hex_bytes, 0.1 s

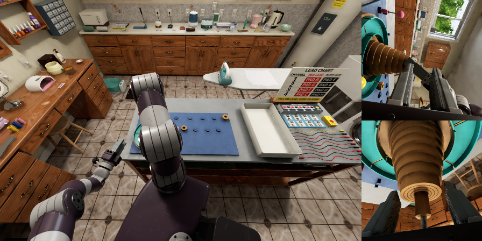R -216 684 506, -37 85 38, -72 0 -70, 72. L -336 656 351, 29 0 96, 0 -100 0, 28. Base. Head -69 52. Camera 850, 0 79 61, 100 0 0

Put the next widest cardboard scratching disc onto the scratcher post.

7F18067E38008008003D2800800800800800800B31800800800800800
